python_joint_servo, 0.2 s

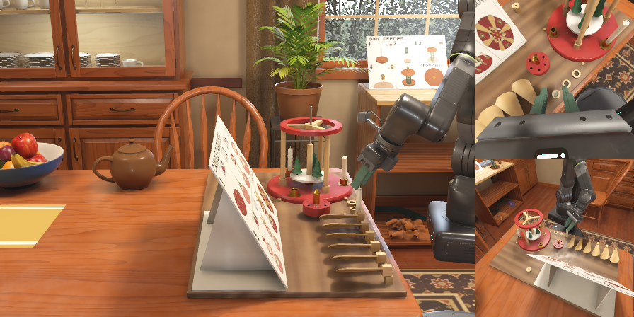R joints -61 19 112 -38 55 112, 380 235 881, 44 -24 -86, -47 -88 0, 30. Torso joints 308. Base. Camera 375 1691 1382, 21 -93 -29, -98 -21 -1
arm.servo_j([-1.059, 0.329, 1.949, -0.659, 0.967, 1.957])
arm.gripper.move(0.030)
torso.move(0.308)
base.move(0.000, 0.000, 0.000)

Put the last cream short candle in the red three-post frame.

arm.servo_j([-1.051, 0.353, 1.973, -0.680, 0.916, 1.993])
